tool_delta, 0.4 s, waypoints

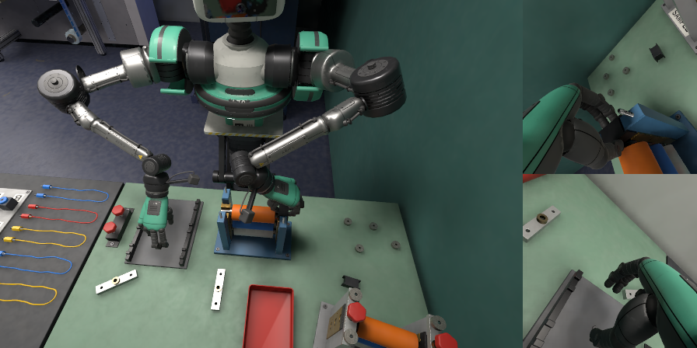R -276 749 369, -4 100 1, -8 0 -100, 59, tips 15 9 125, 23 84 126, 7 84 126, -10 40 66, -22 39 60. L 71 649 391, 1 98 18, -100 0 9, 22, tips 15 -29 124, 23 -66 125, 6 -66 125, -10 -42 56, -22 -41 51. Base. Camera 849, 1 78 62, 100 -1 0

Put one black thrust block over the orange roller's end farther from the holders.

R500500499500500500501t499500500i500501500m500500500r500500499l500500500 L500499502500499501486t502480494i499511496m500510496r500500501l500500500 B500500500
